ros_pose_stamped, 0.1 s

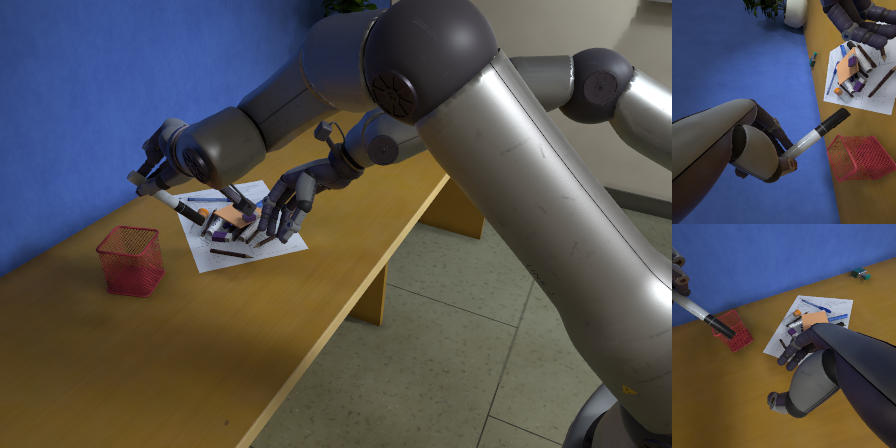R 627 257 105, -16 67 -72, 97 -4 -25, 45, tips 16 21 136, 25 82 138, 6 82 138, -15 83 134. L 698 431 219, 59 49 -64, -75 63 -21, 11, tips 17 -35 137, 24 -64 138, 5 -62 137, -11 -28 71. Camera -34 653 611, 66 -52 -54, -61 -80 3
right_pose: {position: {x: 0.6275, y: 0.2566, z: 0.1053}, orientation: {x: -0.700, y: -0.608, z: -0.173, w: 0.331}}
right_gripper: {position: 0.0446}
right_thumb: {thumb_x: 0.0164, thumb_y: 0.0208, thumb_z: 0.1365}
right_index: {index_x: 0.0252, index_y: 0.0816, index_z: 0.1383}
right_middle: {middle_x: 0.0055, middle_y: 0.0822, middle_z: 0.1380}
right_ring: {ring_x: -0.0146, ring_y: 0.0826, ring_z: 0.1342}
left_pose: {position: {x: 0.6983, y: 0.4309, z: 0.2191}, orientation: {x: -0.422, y: 0.802, z: 0.085, w: 0.414}}
left_gripper: {position: 0.0108}
left_thumb: {thumb_x: 0.0172, thumb_y: -0.0353, thumb_z: 0.1374}
left_index: {index_x: 0.0235, index_y: -0.0636, index_z: 0.1378}
left_middle: {middle_x: 0.0055, middle_y: -0.0616, middle_z: 0.1371}
left_ring: {ring_x: -0.0110, ring_y: -0.0280, ring_z: 0.0706}

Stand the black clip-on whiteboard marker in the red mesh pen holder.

right_pose: {position: {x: 0.6204, y: 0.2329, z: 0.1119}, orientation: {x: -0.703, y: -0.614, z: -0.151, w: 0.326}}
right_gripper: {position: 0.0450}
right_thumb: {thumb_x: 0.0162, thumb_y: 0.0199, thumb_z: 0.1370}
right_index: {index_x: 0.0251, index_y: 0.0816, index_z: 0.1383}
right_middle: {middle_x: 0.0055, middle_y: 0.0824, middle_z: 0.1381}
right_ring: {ring_x: -0.0149, ring_y: 0.0828, ring_z: 0.1343}
left_pose: {position: {x: 0.7128, y: 0.4480, z: 0.2248}, orientation: {x: -0.417, y: 0.775, z: 0.129, w: 0.457}}
left_gripper: {position: 0.0002}
left_thumb: {thumb_x: 0.0201, thumb_y: -0.0635, thumb_z: 0.1272}
left_index: {index_x: 0.0225, index_y: -0.0468, index_z: 0.1307}
left_middle: {middle_x: 0.0055, middle_y: -0.0520, middle_z: 0.1320}
left_ring: {ring_x: -0.0109, ring_y: -0.0280, ring_z: 0.0705}
